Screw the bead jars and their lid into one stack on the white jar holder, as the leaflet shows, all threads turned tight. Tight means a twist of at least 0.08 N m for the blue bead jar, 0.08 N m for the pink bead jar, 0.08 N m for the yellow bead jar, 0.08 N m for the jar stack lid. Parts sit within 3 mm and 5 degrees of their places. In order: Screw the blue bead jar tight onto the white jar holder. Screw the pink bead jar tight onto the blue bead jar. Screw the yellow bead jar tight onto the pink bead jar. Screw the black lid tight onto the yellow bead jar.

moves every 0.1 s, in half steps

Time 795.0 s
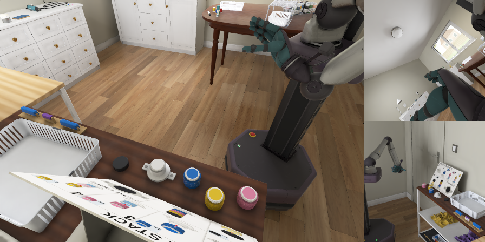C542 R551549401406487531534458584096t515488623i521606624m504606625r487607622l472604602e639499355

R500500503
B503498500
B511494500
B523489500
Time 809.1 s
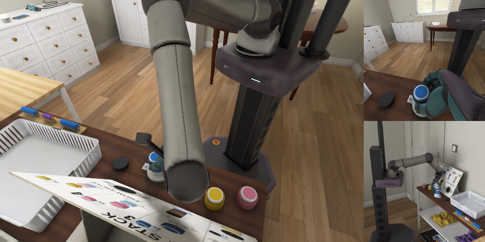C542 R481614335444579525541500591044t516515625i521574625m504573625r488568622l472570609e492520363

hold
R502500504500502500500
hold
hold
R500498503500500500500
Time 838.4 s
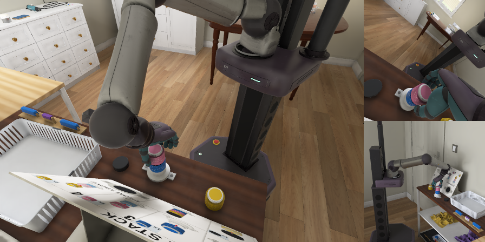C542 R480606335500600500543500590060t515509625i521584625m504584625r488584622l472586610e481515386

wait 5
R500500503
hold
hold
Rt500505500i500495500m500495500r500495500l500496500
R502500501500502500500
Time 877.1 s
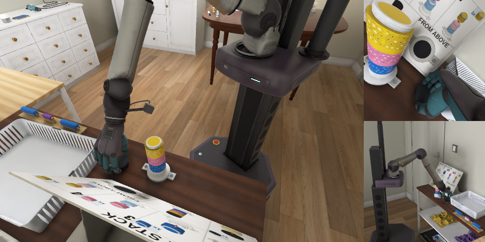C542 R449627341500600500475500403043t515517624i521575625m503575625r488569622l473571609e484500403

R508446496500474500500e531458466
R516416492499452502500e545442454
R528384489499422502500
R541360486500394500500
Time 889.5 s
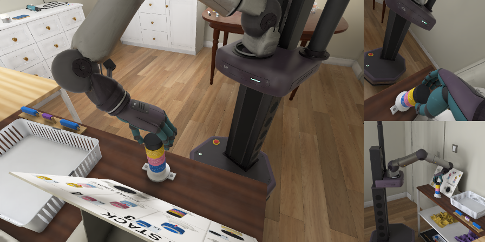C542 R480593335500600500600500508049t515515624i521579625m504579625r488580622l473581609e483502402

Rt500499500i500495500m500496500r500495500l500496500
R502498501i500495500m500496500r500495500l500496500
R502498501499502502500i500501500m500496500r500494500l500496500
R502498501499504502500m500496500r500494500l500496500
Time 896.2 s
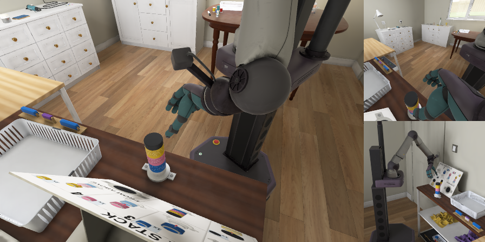C542 R493574334440580500501500600072t515503624i521590626m504591625r488590621l472592608e538472366

hold
R508494503
hold
hold
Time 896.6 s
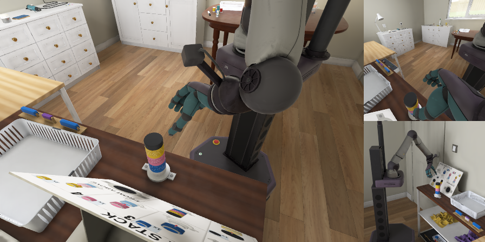C542 R494573334439579500501500600072t515503624i521590626m504591625r488590621l472592608e539471366

hold
hold
hold
hold
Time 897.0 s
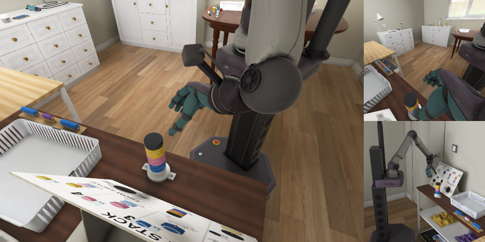C542 R495573334439579500501500600072t515503624i521590626m504591625r488590621l472592608e539471366

hold
hold
hold
hold
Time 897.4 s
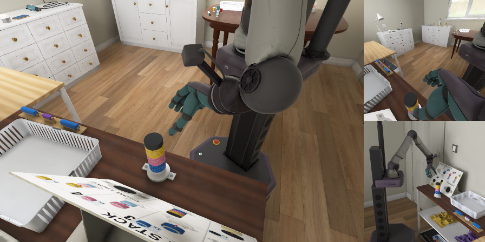C542 R495573334439579500501500600072t515503624i521590626m504591625r488590621l472592608e539471366

done
